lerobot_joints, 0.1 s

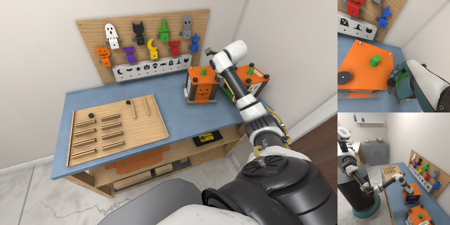R joints 25 51 90 25 -85 43, 494 -585 186, 3 1 -100, 68 -73 1, 19, tips 15 28 124, 24 62 125, 6 62 125, -10 43 56, -22 41 51. Torso joints 346. Base. Head -29 49. Camera 78 -44 641, 55 -31 -78, -48 -88 1
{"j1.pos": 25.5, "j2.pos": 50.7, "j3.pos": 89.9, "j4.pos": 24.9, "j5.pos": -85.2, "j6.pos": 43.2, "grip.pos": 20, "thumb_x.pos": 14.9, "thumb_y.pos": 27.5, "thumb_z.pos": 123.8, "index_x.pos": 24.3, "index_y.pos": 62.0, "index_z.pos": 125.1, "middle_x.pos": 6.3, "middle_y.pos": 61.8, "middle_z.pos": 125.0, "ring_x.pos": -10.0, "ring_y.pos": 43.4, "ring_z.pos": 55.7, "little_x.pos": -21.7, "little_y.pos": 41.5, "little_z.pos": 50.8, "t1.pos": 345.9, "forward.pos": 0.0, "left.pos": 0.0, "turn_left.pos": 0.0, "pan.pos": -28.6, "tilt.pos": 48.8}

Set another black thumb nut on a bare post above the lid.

{"j1.pos": 24.6, "j2.pos": 51.9, "j3.pos": 90.3, "j4.pos": 27.3, "j5.pos": -83.9, "j6.pos": 41.7, "grip.pos": 5, "thumb_x.pos": 16.9, "thumb_y.pos": 34.5, "thumb_z.pos": 122.9, "index_x.pos": 23.3, "index_y.pos": 57.0, "index_z.pos": 124.1, "middle_x.pos": 6.3, "middle_y.pos": 58.8, "middle_z.pos": 124.0, "ring_x.pos": -10.2, "ring_y.pos": 43.7, "ring_z.pos": 55.5, "little_x.pos": -21.3, "little_y.pos": 41.1, "little_z.pos": 51.7, "t1.pos": 345.9, "forward.pos": -0.1, "left.pos": -0.1, "turn_left.pos": 0.0, "pan.pos": -28.7, "tilt.pos": 48.6}
